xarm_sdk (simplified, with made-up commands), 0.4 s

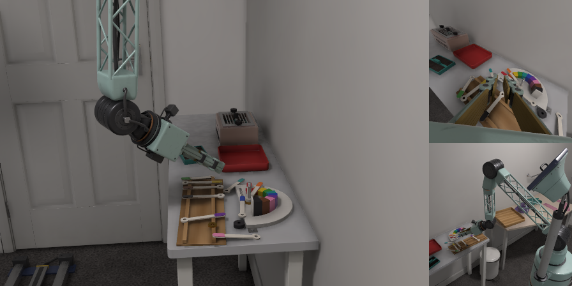R 806 271 114, 69 43 -59, 52 -85 -1, 18. Base. Camera 723 -995 649, 6 93 -35, 100 -8 -2
arm.set_servo_cartesian([805.8, 271.1, 114.3, -178.8, -53.9, 30.4])
arm.set_gripper_position(85)
base.move(0.0, 0.0, 0.0)

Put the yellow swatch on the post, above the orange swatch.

arm.set_servo_cartesian([770.3, 314.1, 93.8, -179.6, -53.7, 14.9])
base.move(0.0, 0.1, 0.0)
